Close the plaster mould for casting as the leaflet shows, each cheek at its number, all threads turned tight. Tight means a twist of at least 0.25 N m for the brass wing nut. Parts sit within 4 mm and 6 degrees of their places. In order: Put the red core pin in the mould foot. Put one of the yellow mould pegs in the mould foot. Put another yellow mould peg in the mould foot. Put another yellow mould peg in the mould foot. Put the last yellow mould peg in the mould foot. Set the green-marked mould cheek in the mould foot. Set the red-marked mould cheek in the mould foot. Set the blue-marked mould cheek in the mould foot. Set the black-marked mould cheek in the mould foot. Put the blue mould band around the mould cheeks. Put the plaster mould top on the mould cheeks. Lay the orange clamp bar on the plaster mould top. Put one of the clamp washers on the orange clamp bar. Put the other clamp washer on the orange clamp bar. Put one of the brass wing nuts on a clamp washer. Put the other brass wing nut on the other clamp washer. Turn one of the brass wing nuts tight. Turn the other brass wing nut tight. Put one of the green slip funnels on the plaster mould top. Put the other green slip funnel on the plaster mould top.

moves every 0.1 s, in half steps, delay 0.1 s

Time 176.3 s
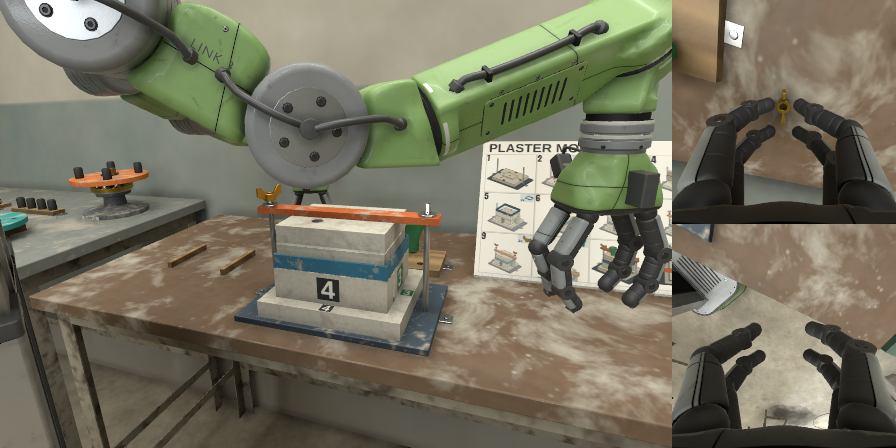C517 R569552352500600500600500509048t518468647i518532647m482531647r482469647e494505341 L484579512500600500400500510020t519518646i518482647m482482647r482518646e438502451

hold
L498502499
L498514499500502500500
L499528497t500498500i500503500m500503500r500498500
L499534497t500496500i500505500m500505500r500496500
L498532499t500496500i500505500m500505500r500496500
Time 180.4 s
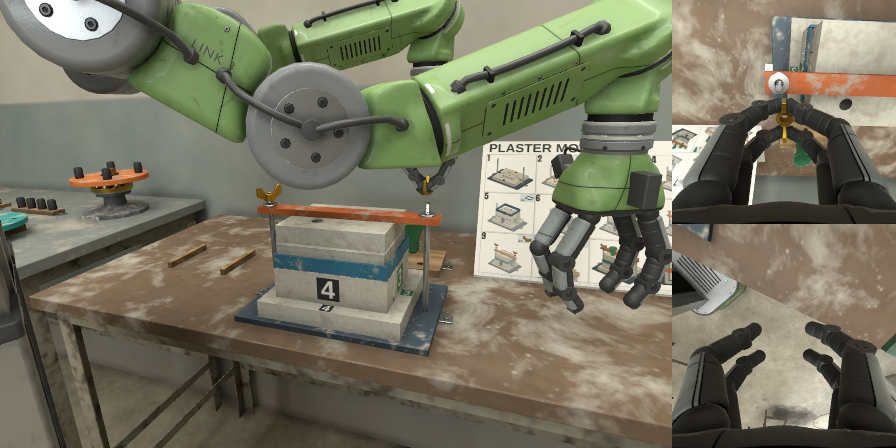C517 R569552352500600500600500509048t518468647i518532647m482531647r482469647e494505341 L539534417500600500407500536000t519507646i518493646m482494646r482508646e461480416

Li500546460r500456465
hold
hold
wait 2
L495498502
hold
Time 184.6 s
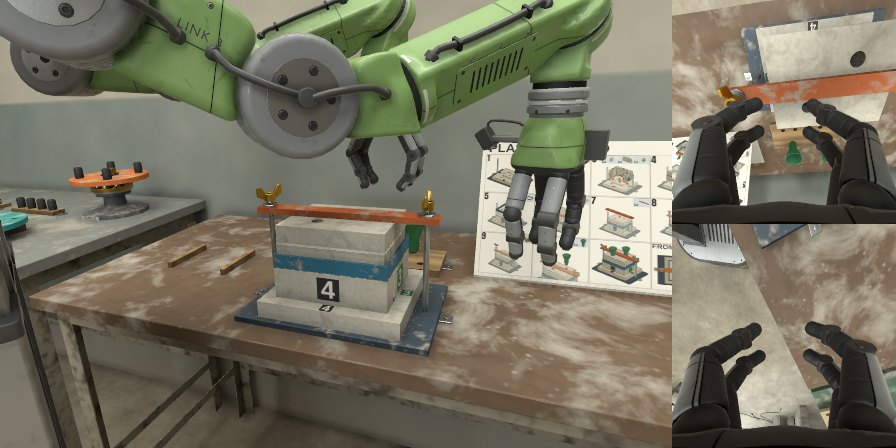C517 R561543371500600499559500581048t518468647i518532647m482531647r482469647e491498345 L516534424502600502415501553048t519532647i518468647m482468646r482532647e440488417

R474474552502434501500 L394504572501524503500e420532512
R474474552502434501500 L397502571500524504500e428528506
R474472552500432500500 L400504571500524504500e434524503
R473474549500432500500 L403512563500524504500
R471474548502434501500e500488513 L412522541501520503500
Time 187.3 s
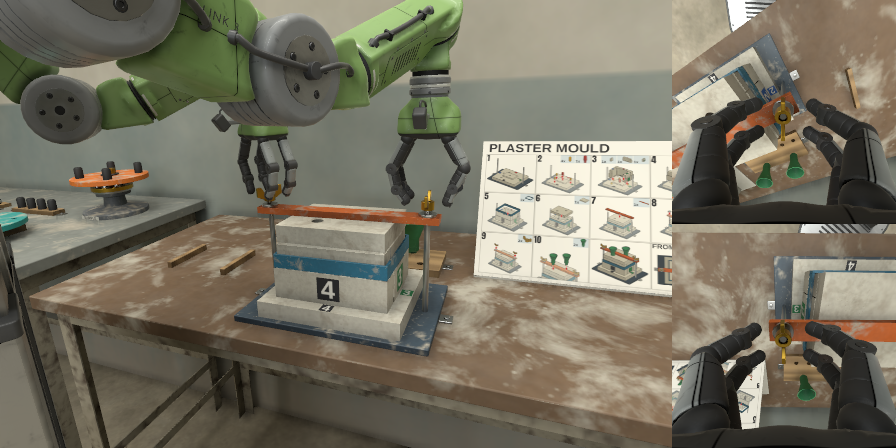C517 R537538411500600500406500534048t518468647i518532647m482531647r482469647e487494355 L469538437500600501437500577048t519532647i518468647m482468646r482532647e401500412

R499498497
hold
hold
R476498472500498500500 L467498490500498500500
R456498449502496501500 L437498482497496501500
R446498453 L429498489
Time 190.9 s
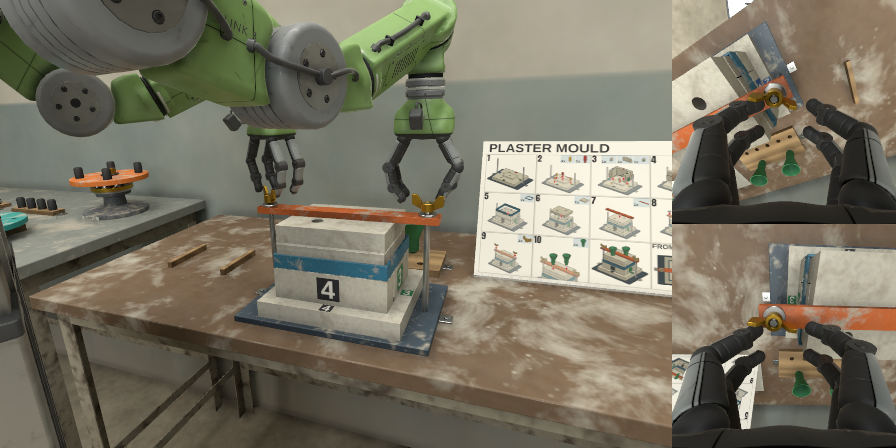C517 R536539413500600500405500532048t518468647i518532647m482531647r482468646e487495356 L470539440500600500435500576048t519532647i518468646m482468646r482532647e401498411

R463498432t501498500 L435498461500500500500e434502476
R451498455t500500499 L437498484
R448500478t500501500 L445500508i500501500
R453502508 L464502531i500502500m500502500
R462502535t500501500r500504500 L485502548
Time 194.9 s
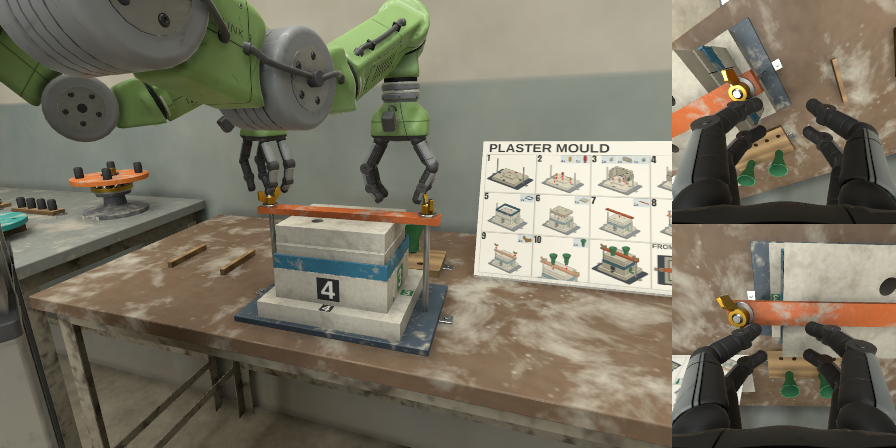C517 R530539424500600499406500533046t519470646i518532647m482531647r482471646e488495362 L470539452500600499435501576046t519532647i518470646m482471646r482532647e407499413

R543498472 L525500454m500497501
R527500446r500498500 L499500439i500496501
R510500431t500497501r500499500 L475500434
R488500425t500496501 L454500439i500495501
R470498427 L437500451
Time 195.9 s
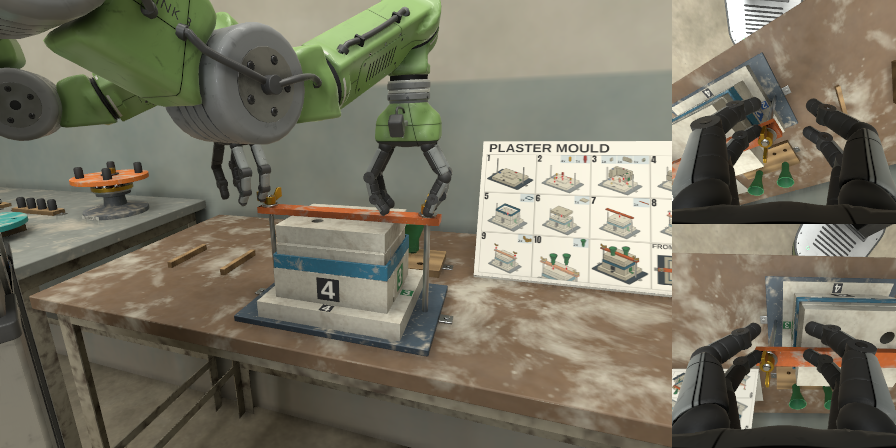C517 R529539404500600500406500533048t518467647i518532647m482531647r482466647e481497348 L460540436501600500434500576049t519532647i518467647m482467647r482532647e391498407

R553502542t500512500i500489500m500488500 L566502511t500489500i500511500r500489500
R537502534t500507499i500495500m500494500r500499500 L547502513t500495500i500505500m500499500r500495500
R514500516t500507499i500495500m500494500 L521500506t500495500i500505500r500495500
Rt500506500i500495500m500494500 Lt500495500i500506500r500495500
Rt500505500
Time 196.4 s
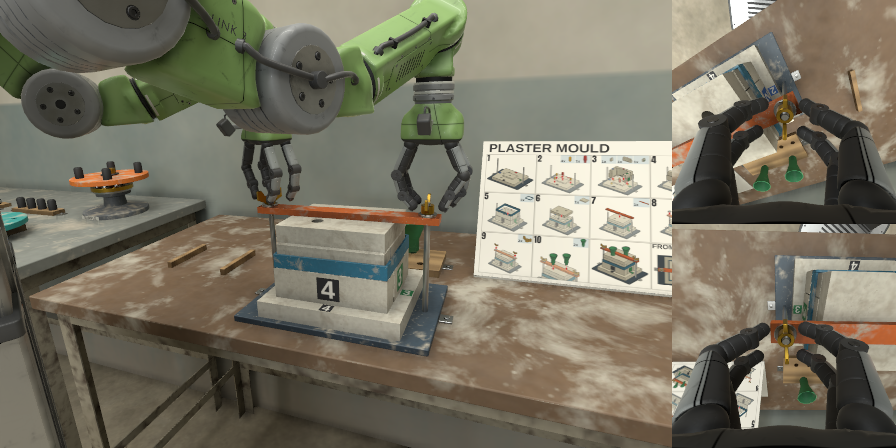C517 R537540411499600500406500533027t518480647i518522647m482521647r482466647e487496355 L470540438500600500434500576029t519522647i518477647m482466646r482523647e400498411

Rt500505500i500495500m500494500 L495498497t500495500i500506500r500495500
Rt500506500i500495500m500494500 Lt500495500i500506500r500495500
Ri500495500m500494500 Lt500495500i500506500r500495500
Rt500505500i500495500m500494500 Lt500495500i500506500r500495500
Rt500505500i500495500m500494500 Lt500495500i500506500r500495500
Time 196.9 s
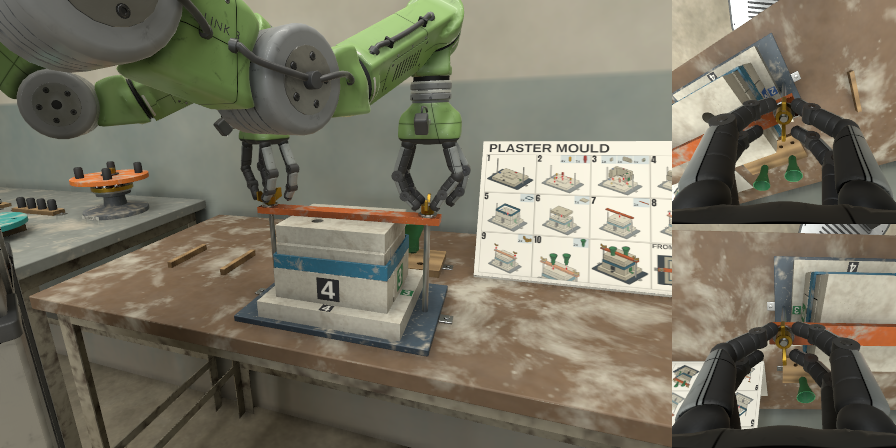C517 R537540411500600500406500533011t518488647i518515647m482512647r482466647e487496355 L470540438500600500434500576012t519514647i518486647m482466646r482515647e400498411

Rt500505500i500495500m500494500 Lt500495500i500506500r500495500
Rt500505500i500495500m500498499 Lt500495500i500506500r500495500
Rt500501500i500495500 Lt500495500i500506500r500495500
Ri500495500 Lt499500500i500501499r500495500
Rt500508497i500491496m500489496r500510498 Lt500498499i500504498m500501500r500498499
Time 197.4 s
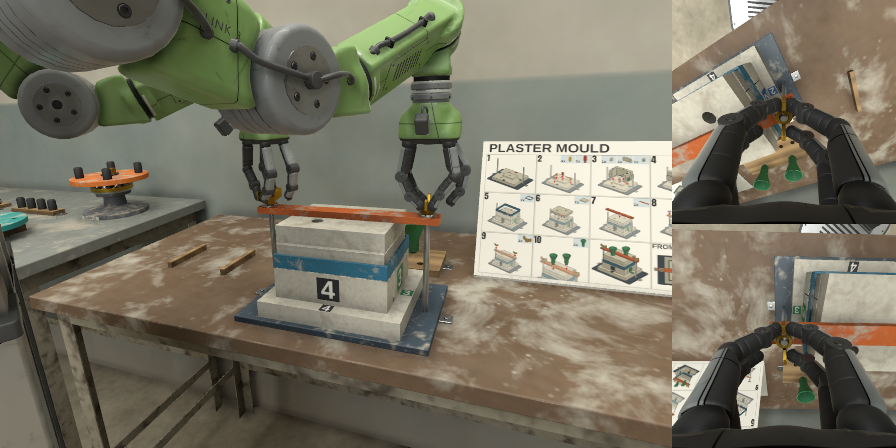C517 R537540411500600500406500533002t518491647i518509647m482510647r482466647e487496355 L470540438500600500434500576002t518509647i518490648m482466646r482509647e400498411

Rt500522488i500473484m500471484r500530490 Lt500485492i500522488m500521495r500481490
Rt500533479i500460469m500458469r500545479 Lt500473483i500539474m500540484r500465475
Rt500535475i500455462m500459466r500540477 Lt500466475i500547460m500547474r500457464
Rm500464470r500529484 Li500547461m500530483r500465472
R504496496501522498500 L504496493501522498500t501467477m500529484r500466473
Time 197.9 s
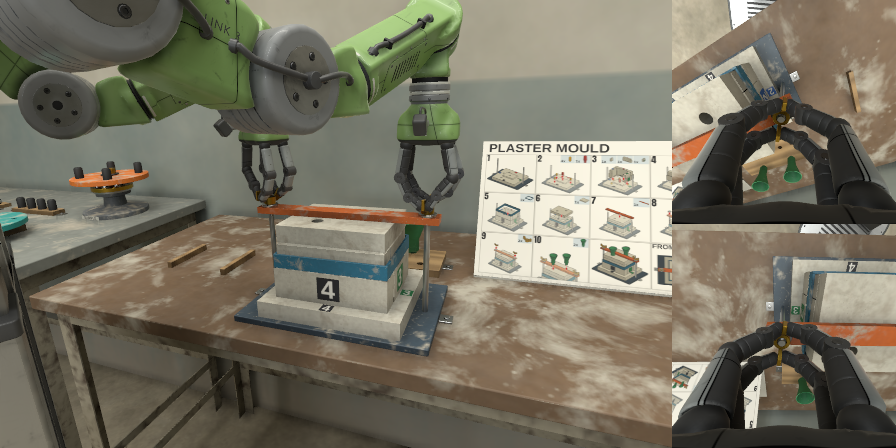C517 R536540411499600499406500533000t519494646i518508646m482501644r482487641e487496355 L469540438500600500434500576000t518506645i518492646m482486641r482501643e400498411

R504496496501560498500m500464471 L504496493501560498500t501468477
R503496495501588498500 L503496495501588498500
R503496495501596498500 L501496494500598500500
R503496495501596498500 L501496494500596500500
R501496494501594498500e502500501 L499496493501592498500
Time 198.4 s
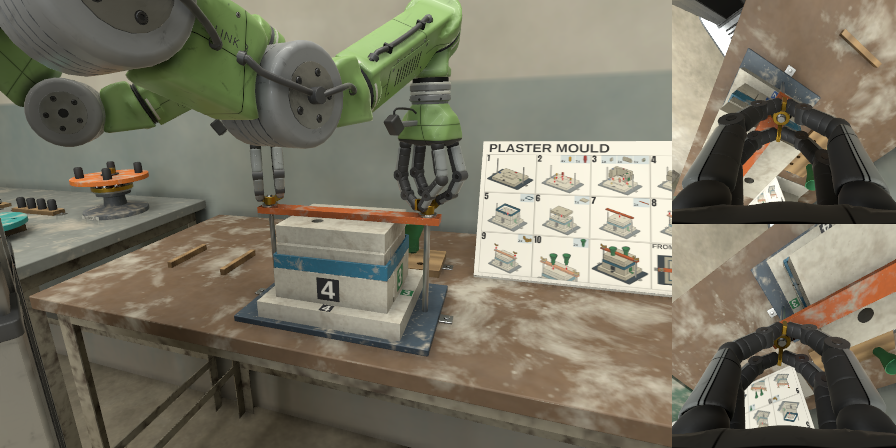C517 R537540412500600500449500586000t519494646i518508646m482502644r482487641e488500356 L470540438500600500499500600000t518506645i518492646m482487641r482502643e401502412

R501496494501588498500 L499496493501588498500e500506500
R501496494500580500500e500498500 L498496495500580500500
R501496494500562500500 L496496494500560500500e500496500
L496496494500532500500
R498496495
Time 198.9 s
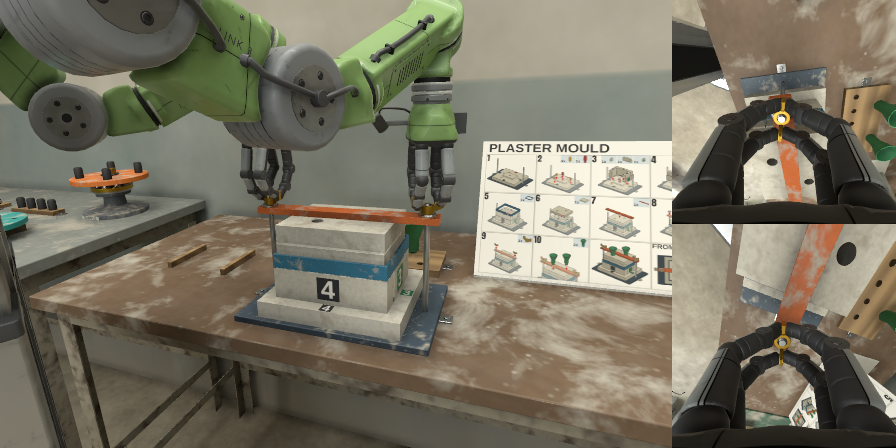C517 R537540411499600500503500600000t519493646i518507646m482503645r482489641e488500356 L470540438500600500553500585000t519505645i518491646m482489641r482504644e401502412

R498496495501504498500r500525485 Li500547461m500524485r500462470
hold
hold
Rt500519490i500474485m500478488r500514494 Lt500483491i500528485m500513494r500479488
Rt500499500i500499500m500499500r500501500 Lt500499500i500501500m500501500r500499500
Ri500501500m500501500r500499500 Lt500501500i500499500m500499500r500501500
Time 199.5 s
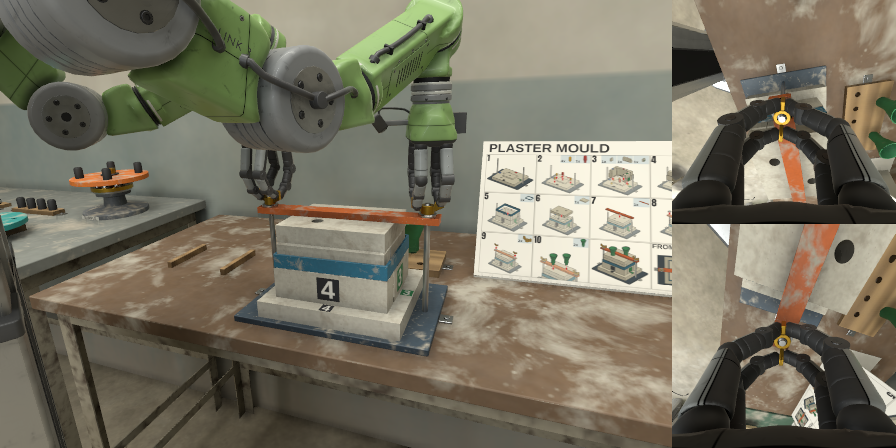C517 R537540411500600500504500600000t519492647i518508646m482505646r482488642e487500356 L470540438500600499554500584000t519506646i518491647m482489642r482505645e401502412

Rt500499500i500501500r500499500 Lt500501500m500499500
Rt500499499i500501499m500500499r500498499 Lt500501499i500499499m500498500r500500499
Rt500498499i500501499m500500499r500497500 Lt500501499i500498500m500497500r500500499
Rt500491499i500509499m500511499r500489502 Lt500509499i500491500m500490502r500509500
Rt500491501i500510500m500513500r500489504 Lt500511500i500492500m500489504r500512501
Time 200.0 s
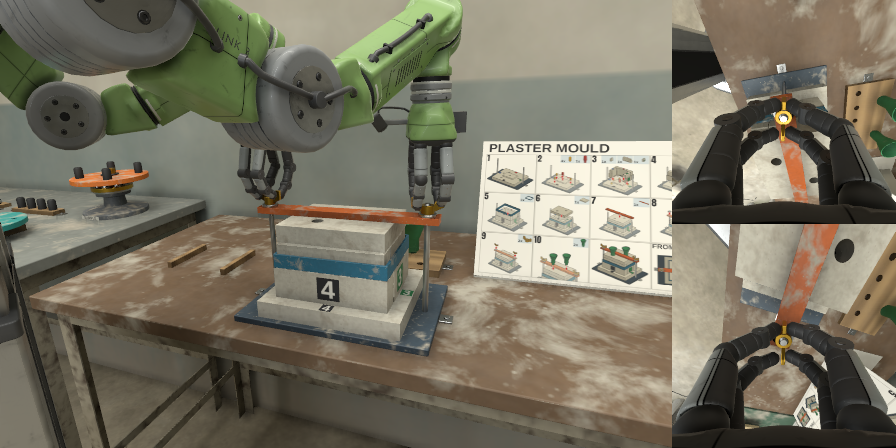C517 R537540411500600500505500600009t519487646i518512646m482510646r482484642e488500356 L470540438500600499555500584009t519511646i518487647m482485642r482510645e401502412

Rt500494501i500507501r500491504 Lt500508501r500511501
Rm500505501 Lr500505501
R500492500m500500501r500500502 L500492500t500500501m500500501r500501501
R498480499r500502501 L500478500m500502501
R498470499m500499500r500503500e500468500 L500468500t500507500i500493500m500495501r500506500
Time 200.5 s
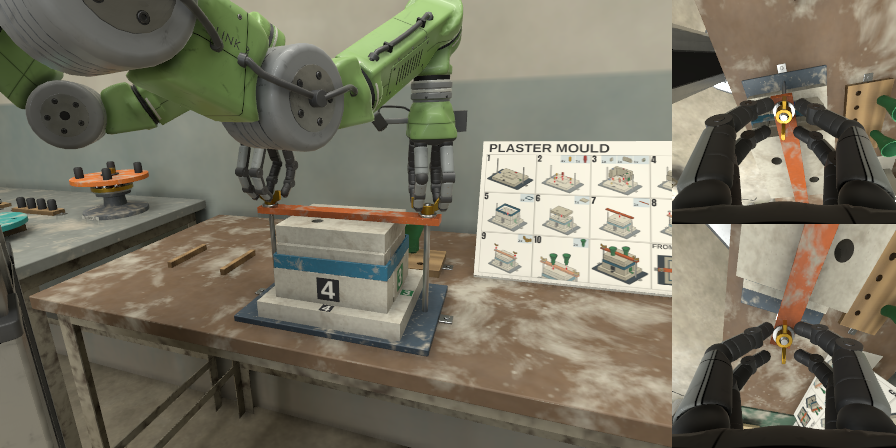C517 R537538411500600500505500600022t519481647i518519647m482519647r482476647e488499356 L470538438500600500555500584022t519519647i518481647m482477646r482520647e402501412

R499468497500502500500r500504500 L499466502t500511500i500489500m500491501r500510500
R506466492500506500500r500504500 L512472513501498498500m500493500
R516468481500512500500 L530488529500496500500m500497500
R524466479500514500500 L552500548500494500500
R521476481500514500500 L570514562502494501500
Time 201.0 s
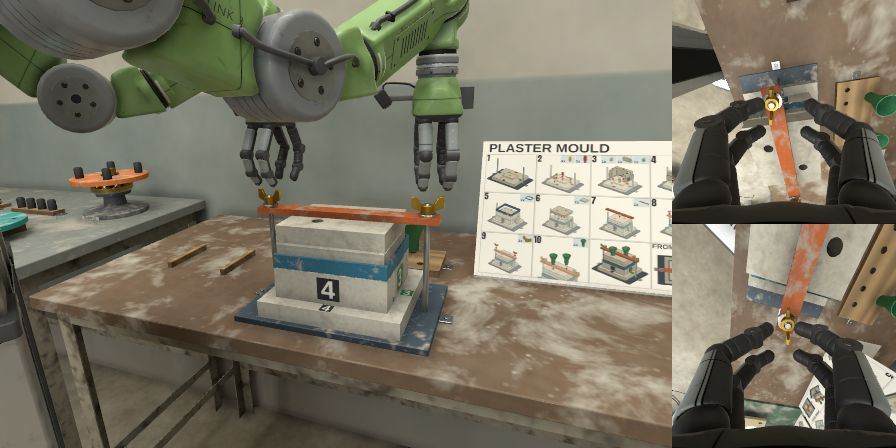C517 R540530408500600500512500599022t519481647i518519647m482519646r482480647e489492356 L476533444500600499553501585044t519530647i518470647m482470647r482529647e410497415

R515484487498510499500 L584522569503492499500
L593526569501492498500
L596528568501492498500
R496498498 L596530568502494496500
L596532568504494497500
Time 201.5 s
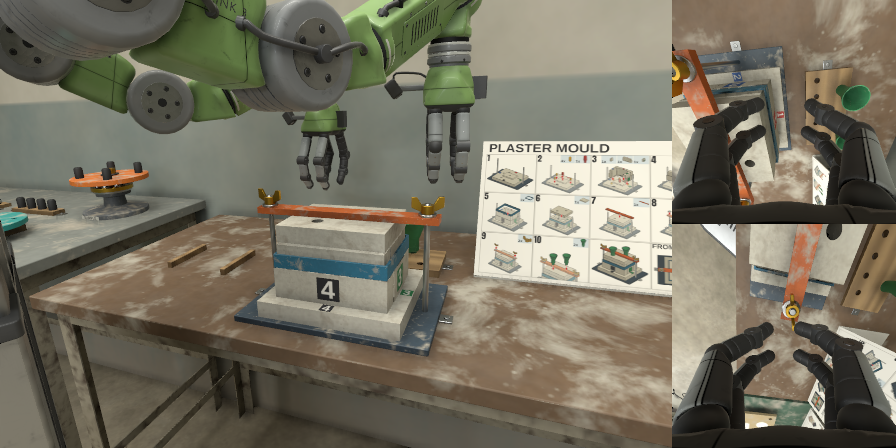C517 R542528407500600500516500599022t519481647i518519647m482519646r482481647e490490356 L500541462499600499547501588044t519530647i518470647m482470647r482530647e435499428

L597534566504492497500
L595536565502492496500
L590540565502492496500
L578556559504492497500
L562578547504492497500e558478536
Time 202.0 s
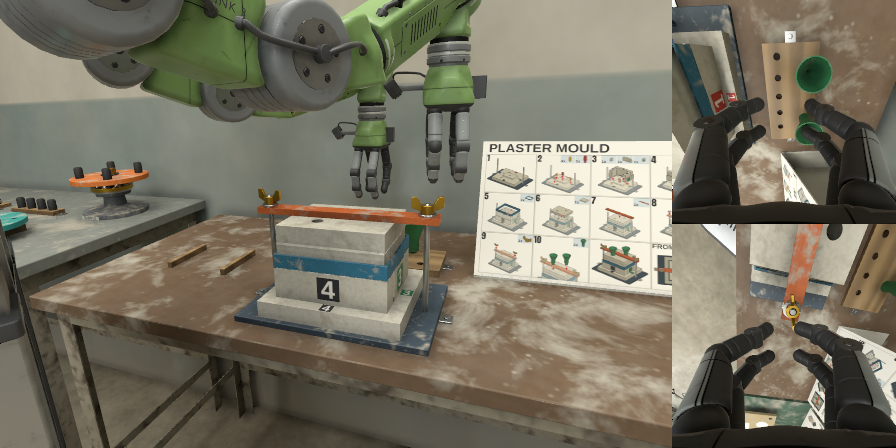C517 R542528407501600500516500599022t519481647i518519647m482519646r482481647e489490356 L524552479499600499541501591044t519530647i518470647m482470647r482530647e458494442

L538592530
L521592517
L507580508503498495500
L501564503
L498550499e509510504
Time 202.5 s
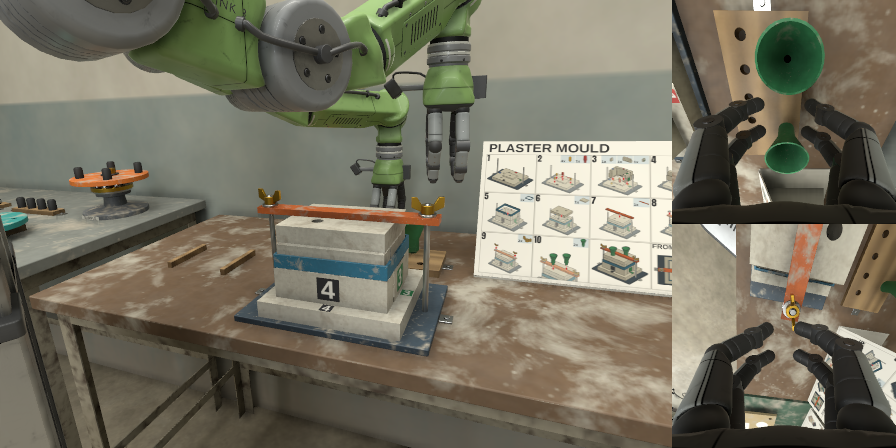C517 R542528407500600500516500599022t519481647i518519647m482519646r482481647e489490355 L530574484500600500538500593044t519530647i518470647m482470647r482530647e465492447

L497542496
L497530496
hold
hold
hold
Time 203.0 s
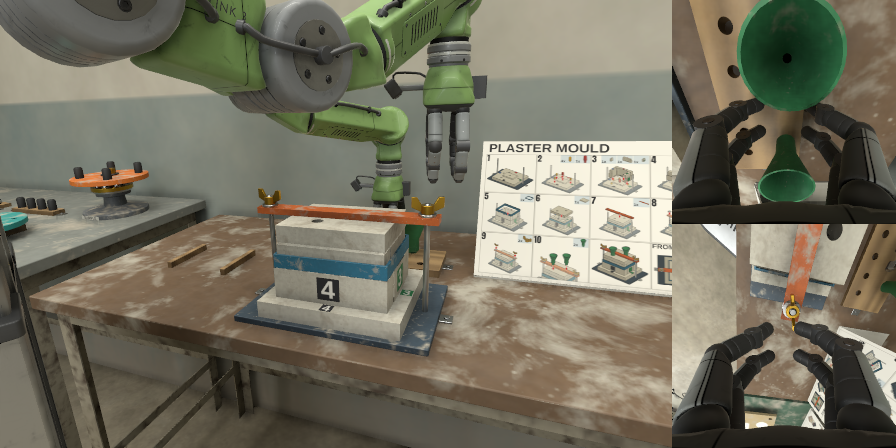C517 R542528407500600500516500599022t519481647i518519647m482519646r482481647e489491356 L531580484500600500538500592044t519530647i518470647m482470647r482530647e466493447

hold
hold
hold
L495496497
hold
hold
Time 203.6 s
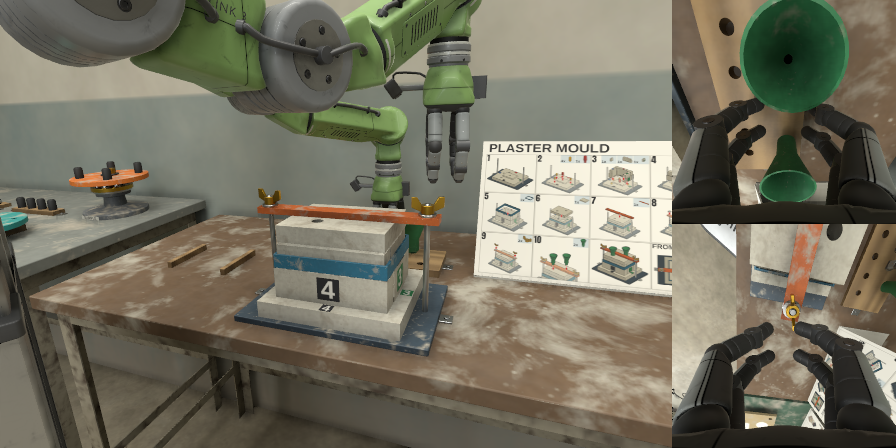C517 R542528407500600500516500599022t519481647i518519647m482519646r482481647e489491356 L530580484501600500538500592044t519530647i518470647m482470647r482530647e465494447

hold
hold
L487502507499500502500
L478504513499498502500
L472502515
L471498512
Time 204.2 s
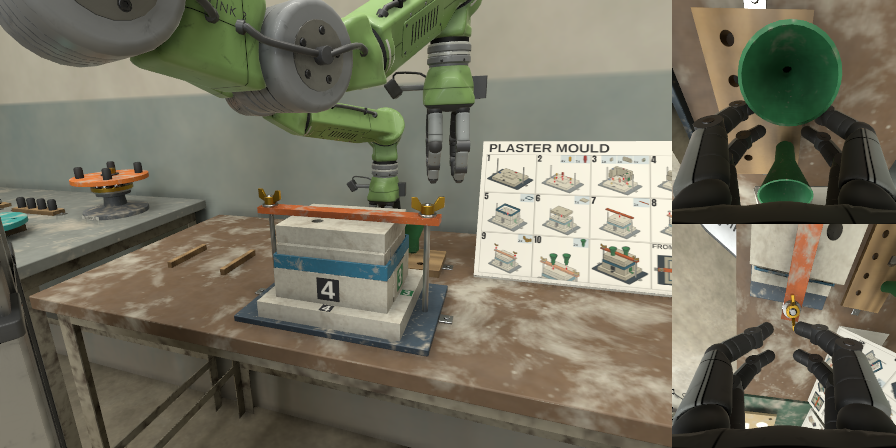C517 R542528407500600500516500599022t519481647i518519647m482519646r482481647e489491356 L527580486500600500537500593044t519530647i518470647m482470647r482530647e463495447

L473496509
L474496507
L476496508
L477498506t500497500i500503500m500503500r500497500
L487500504t500491500i500509500m500509500r500491500
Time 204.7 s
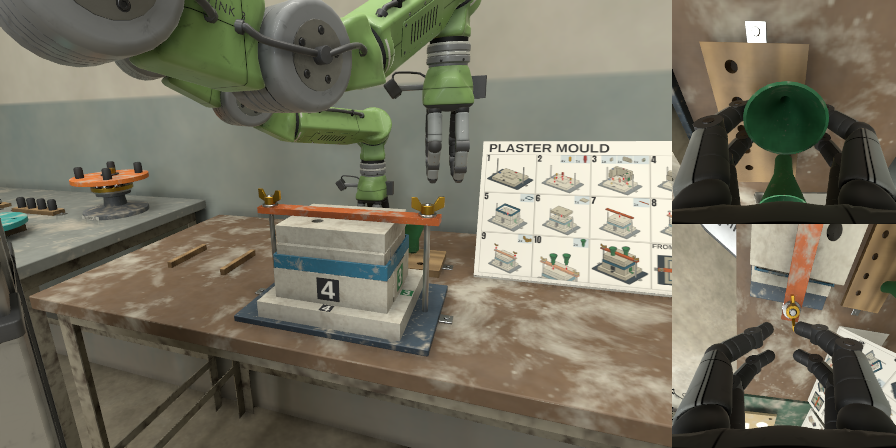C517 R542528407500600500516500599022t519481647i518519647m482519646r482481647e490491356 L521580489500600500537500593043t519530647i518470647m482470647r482529647e458499447

Lt500488500i500512500m500512500r500487500
L498502499t500497499i500502499m500502499r500498499
Lt500495499i500508498m500507498r500493498
Lt500494498i500510497m500508497r500492497
Li500509498r500492498
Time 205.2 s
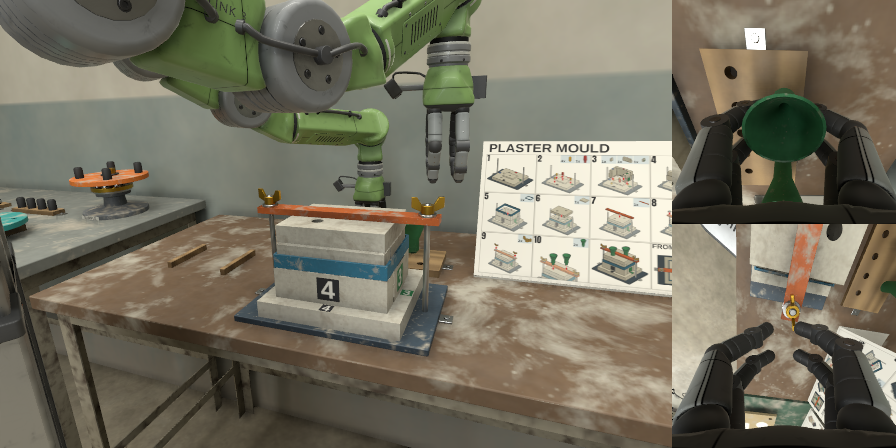C517 R542528407500600500516500599022t519481647i518519647m482519646r482481647e490491356 L520581489500600500537500593026t519521647i518479646m482482645r482517645e458499447

Lt500494498r500495499
Li500508498m500502500
L498496499
L498484499
L499470497
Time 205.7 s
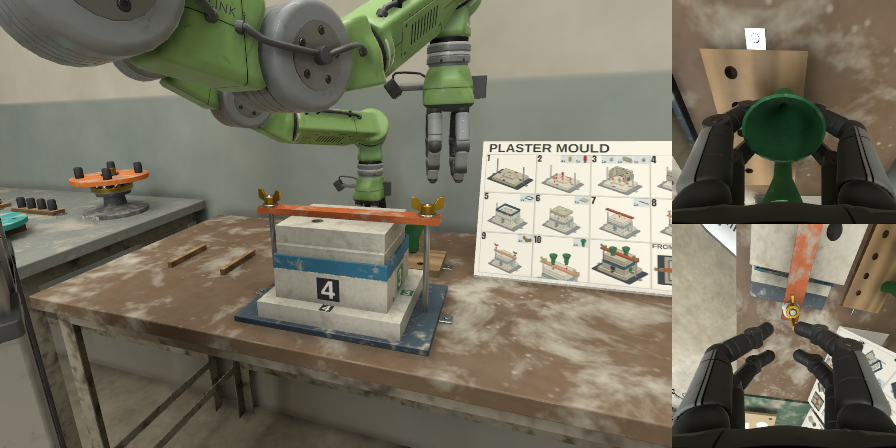C517 R542528407500600500516500599022t519481647i518519647m482519646r482481647e489491356 L520580489500600500537500593026t519521646i518479646m482487644r482512644e458499447

L497462496500502500500
L494456490500506500500
L487448473500520500500
L480438454499534502500
L474430436499546502500
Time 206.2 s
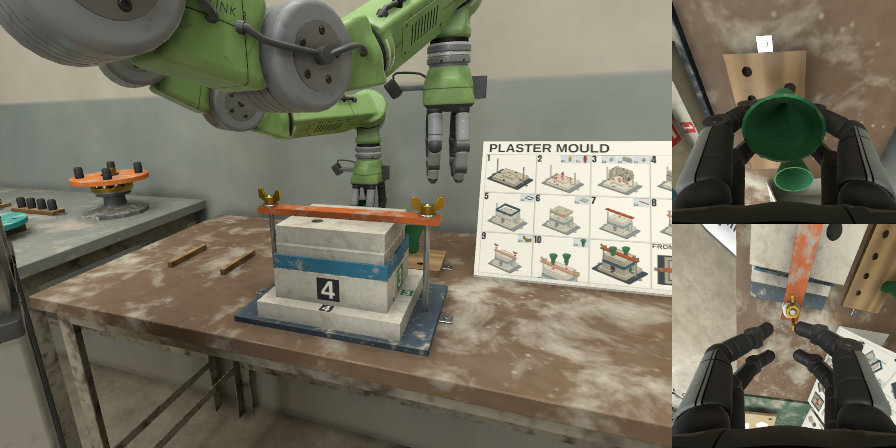C517 R542528407500600500516500599022t519481647i518519647m482519646r482481647e489491356 L518567484500600500549500587026t519521646i518479646m482487644r482512644e453501442

L469422424500556500500
L467418419499558502500
L467416419497556501500
L468414421497556501500
L468416421498556504500
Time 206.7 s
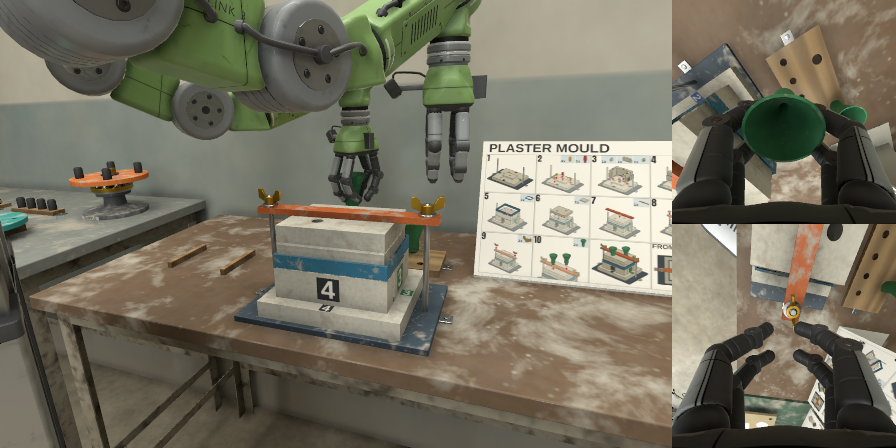C517 R542528406500600500516500599022t519481647i518519647m482519646r482481647e490491356 L510546463501600501585499553026t519521646i518479646m482487644r482512644e442502430

L470420418498556504500
L466428411497556501500
L462448402497556501500
L456472395498556504500
L455494390498554504500
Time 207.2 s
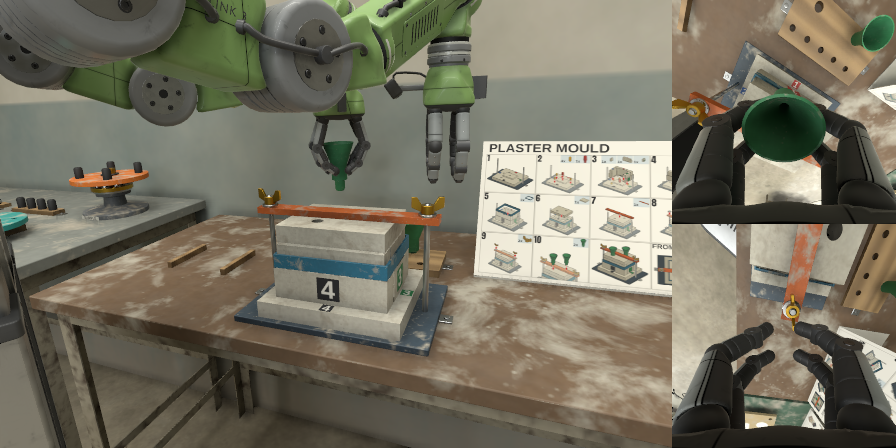C517 R542528407500600500516500599022t519481647i518519647m482519646r482481647e490491356 L500530440500600501600500505026t519521646i518479646m482487644r482512644e431495421

L456506391497552501500
L461512404497548501500
L468514421498540504500
L475518443498530504500
L485520463497518501500
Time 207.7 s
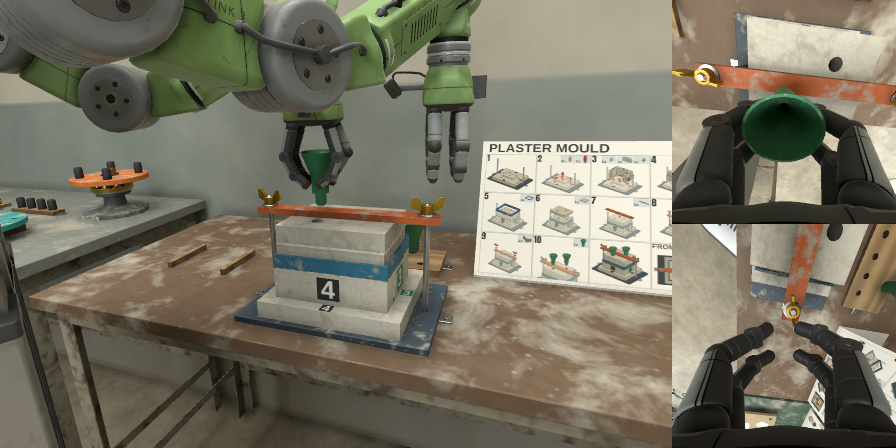C517 R542528407500600500516500599022t519481647i518519647m482519646r482481647e490491356 L491533418499600501594501467026t519521646i518479646m482487644r482512644e420498415

L493514483
L496504494498502499500
Le496478500
hold
L498500499
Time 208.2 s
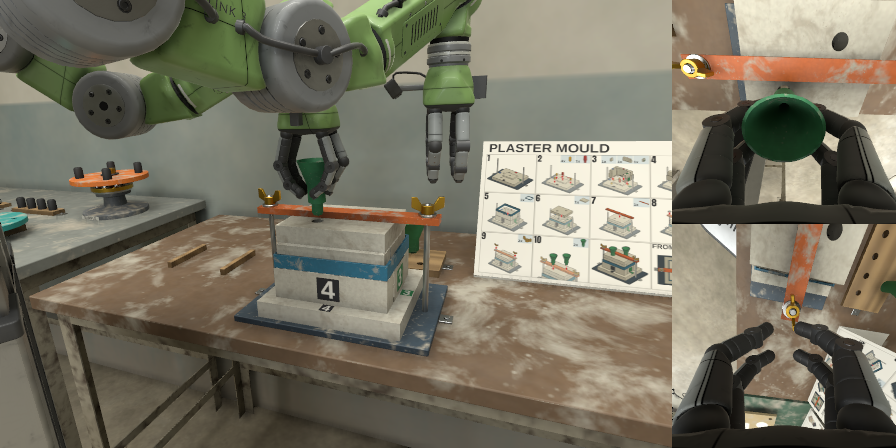C517 R542528407500600500516500599022t519481647i518519647m482519646r482481647e490491356 L491535415500600500593500463026t519521646i518479646m482487644r482512644e419499415

L496508498499502502500
L496518498
L496522498
L496524498
L498526499
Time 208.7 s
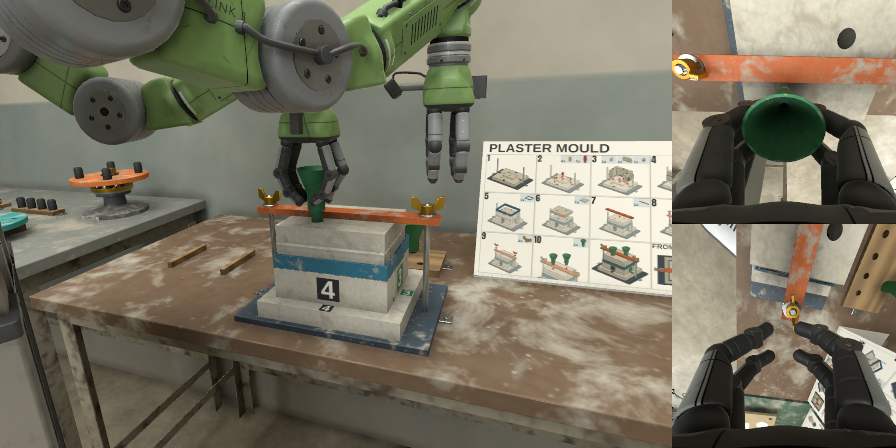C517 R542528407500600500516500599022t519481647i518519647m482519646r482481647e490491356 L490539415499600499593501463026t519521646i518479646m482487644r482512644e418502415

L498526499
L498516499
hold
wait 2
Lt500497499i500504499
Lt500499500i500501500
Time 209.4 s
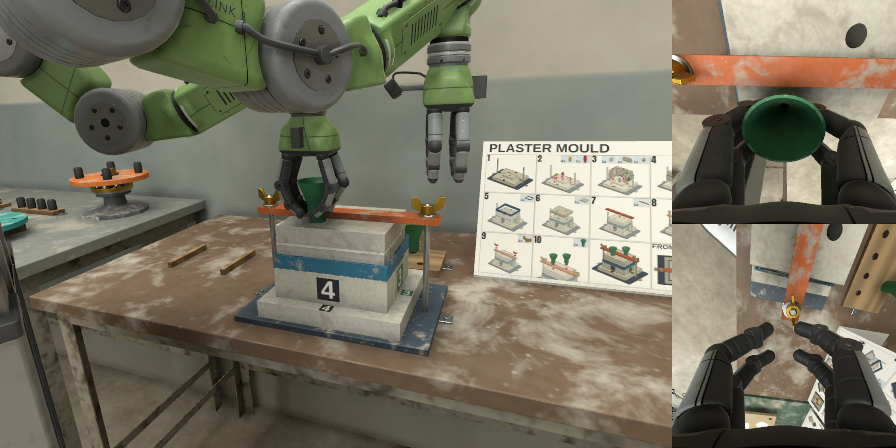C517 R542528407500600500516500599022t519481647i518519647m482519646r482481647e490491356 L490543415499600499593501463026t519521646i518479646m482487644r482512644e418505415

Lt500501500i500499500m500499500r500501500
Lt500502500i500498500m500498500r500502500
Lt500502500i500498500m500497500r500503500
Lt500503500i500497500m500496500r500504500
Lt500506500i500494500m500489501r500512501
Li500495500m500488502r500512502
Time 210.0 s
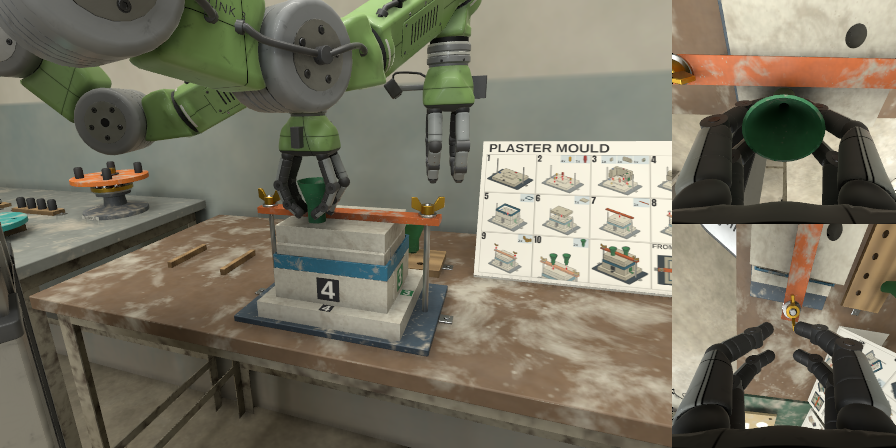C517 R542528407500600500516500599022t519481647i518519647m482519646r482481647e490491356 L490543415499600499593501463034t519524647i518475647m482483644r482516644e418505415

Lm500490502r500510502
Lr500506501
R501496494 L495500493
R509492487500504500500 L491500482
R522490471502508501500 L487498473m500499500
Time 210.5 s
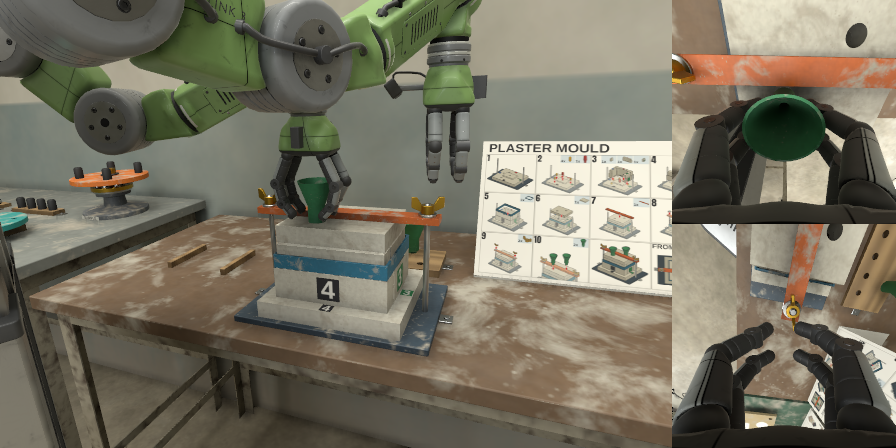C517 R542527406500600500517500599022t519481647i518519647m482519646r482481647e490490355 L490543414499600499593501463042t519529647i518471647m482472646r482528646e417505415

R531492455502512501500e505500494 L486498466e486486497
R539496445500514500500 L487498464
R542496443500514500500 L486500466
R536500451500512500500 L488494474t500501500i500499500m500499500r500501500
R523504467500508500500 L495478488
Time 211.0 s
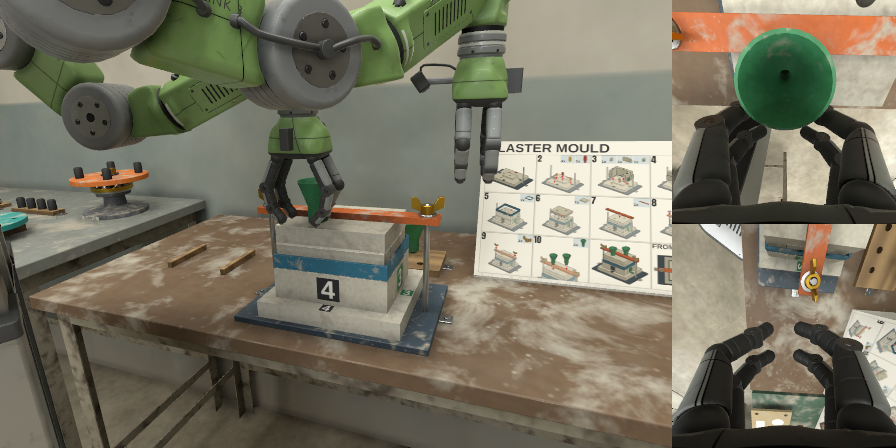C517 R552526394499600501528499596022t519481647i518519647m482519646r482481647e493490352 L486543406499600499593501463042t519529647i518471647m482471646r482529646e414503414

R511506483 L504468491500494500500m500499500
R503502495 L518468482500484500500
L539472475500474500500
L561476472500466500500
L580478488500462500500
